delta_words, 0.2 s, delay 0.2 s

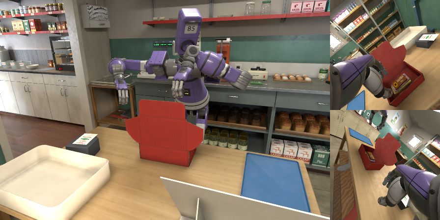R -255 390 1223, -3 98 -19, 35 -16 -92, 37, tips 15 21 125, 21 73 125, 4 73 125, -13 73 121. L 59 298 1026, -4 100 -8, 50 8 86, 41, tips 15 -16 124, 21 -72 126, 4 -71 125, -12 -72 122. Base. Camera 580, -1 34 94, 100 3 0

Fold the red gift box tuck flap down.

R right 46 down 17 near 66 tipnear 5 ccw 10 tipleft 1 open 1t500500500m500500500 L left 27 up 31 near 46 tipnear 3 ccw 5 tipleft 1 close 8t501494500i500504500m500502500r500502500 B500500500
